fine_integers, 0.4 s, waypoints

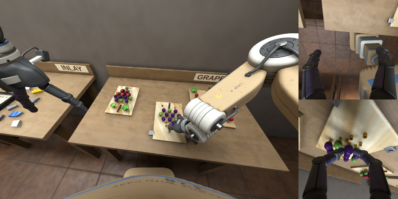R 361 -137 70, 54 11 -83, -46 87 -18, 17, tips 0 -16 146, 0 17 146. L 274 271 320, 0 0 -100, 0 -100 0, 126, tips 0 75 146, 0 -74 147. Base. Camera 97 1 558, 67 0 -75, -1 -100 0
36074,-13656,7002,-6810,24670,-465,1705,0,-1643,14566,0,1723,14643,27417,27129,32037,31413,6,-23,12610,0,7456,14602,0,-7401,14657,0,0,0

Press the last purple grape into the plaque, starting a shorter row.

36062,-13698,5399,-6807,24674,-464,96,0,557,13466,0,-1689,12739,27436,27151,32021,31422,12,-5,12610,0,7456,14602,0,-7401,14657,-2,44,12
